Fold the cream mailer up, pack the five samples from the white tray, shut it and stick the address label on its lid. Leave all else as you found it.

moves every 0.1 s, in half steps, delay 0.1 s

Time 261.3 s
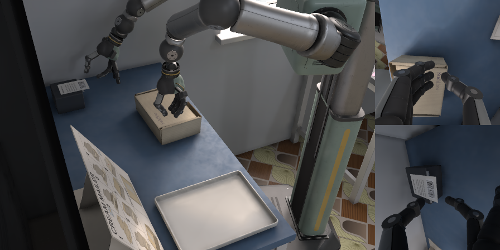C538 R407724617442577474571563532035t500469645i523603629m500522647r477603629e516637658 L486716542495600498411495455013t500516645i523486647m500486647r477486647e522600490

Rt500511497i500496503m500481494r500496504
Rt500502500i500500501m500501500r500500501
Rt500502500m500501501
Rt500501501m500510503
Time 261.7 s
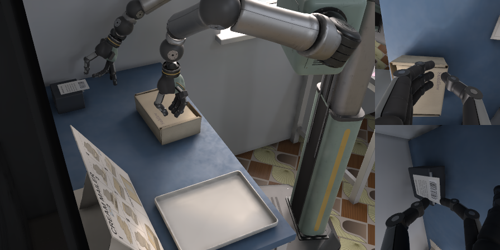C538 R408724617441576474570564532019t500477644i523601630m500513644r477602630e516637659 L487716542495600498411495455012t500516645i523486647m500486647r477486647e522600490

R501498497t500501501r500501498 L500502500
R502498499m500504501
R502498499r500503498
hold
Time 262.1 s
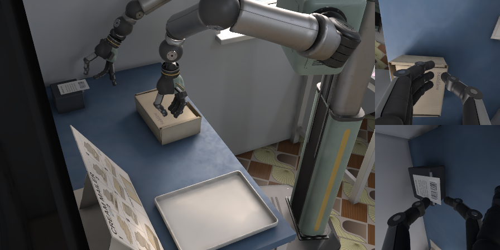C538 R407724617441577474570564532026t500477645i523602629m500520647r477599632e516637658 L486716542495600498411495455012t500516645i523486647m500486647r477486647e521601490

hold
R502510499500502500500r500501499
R500522500
R496530497500502500500
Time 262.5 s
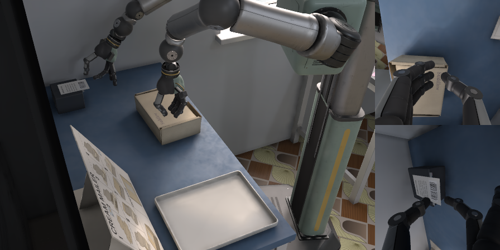C538 R407726617441577474570564531026t500477645i523602629m500521647r477603629e516639657 L487716542495600498411495455012t500516645i523486647m500486647r477486647e521601490

R490530494
R485524490
R484516488
R491506491
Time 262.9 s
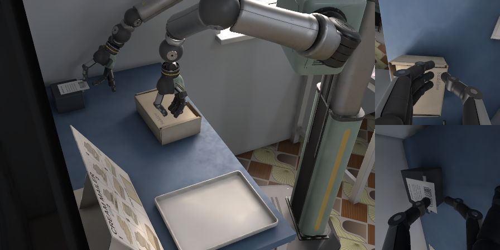C538 R404732616441577474570564530026t500477645i523602629m500521647r477602629e514644650 L486716542495600498411495455012t500516645i523486647m500486647r477486647e521601490

hold
R503496501
hold
Rt500502500m500498500
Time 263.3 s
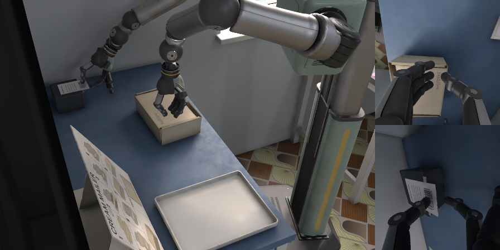C538 R403733615441577474570564530026t500477645i523602629m500521647r477602629e513645649 L487716542495600498411495455012t500516645i523486647m500486647r477486647e521601490

R501496497t500501500m500499500
Rt500509497i500498502m500487496r500498502
R501494497t500502500i500501500m500499500r500501500
R500492496t500504500m500497500
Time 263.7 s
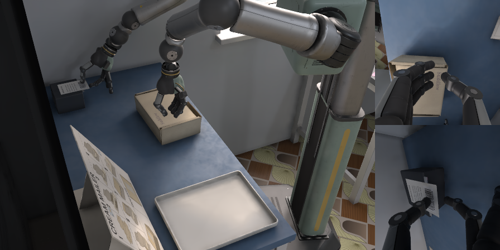C538 R402733615441577474570564530017t500481644i523602630m500515645r477602630e513645649 L486716542495600498411495455012t500516645i523486647m500486647r477486647e521601490

R498492496t500503501m500499502
R501494497
R501494497t500504500m500496500
R499494498t500507498i500499500m500489496r500499501
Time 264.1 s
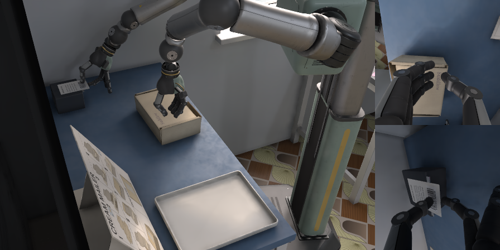C538 R402732614441577474570564530012t500484645i523602630m500514647r477602630e513645648 L487716542495600498411495455012t500516645i523486647m500486647r477486647e521601490

R499494498t500501500i500501499m500498500r500501499
R501494497t500503500m500497500
R501494497t500498501m500499502
R501494497m500497501
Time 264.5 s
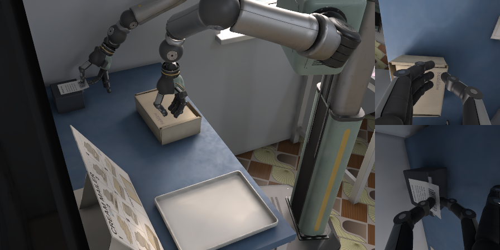C538 R401731614441577474570564530005t500487644i523600631m500510646r477601630e513645647 L487716542495600498411495455012t500516645i523486647m500486647r477486647e521601490

Rm500495500
Rt500501500m500495499
Rt500514495i500500499m500481490r500499500
R504496498t500501500i500502498m500499500r500501499
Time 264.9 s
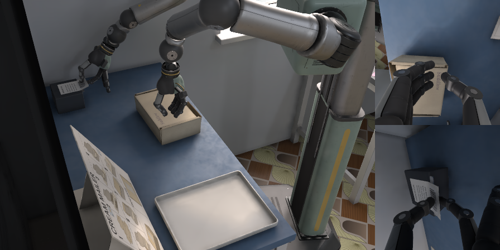C538 R400731614441577474570564530002t500486645i523601631m500506646r477601630e512645646 L486716542495600498411495455012t500516645i523486647m500486647r477486647e521601490

Rt500504498i500502498m500495498 L504498498
Rt500514493i500501499m500480488r500501499
Rt500525486i500498502m500465474r500497502
Rt500528483i500494504m500462470r500494505
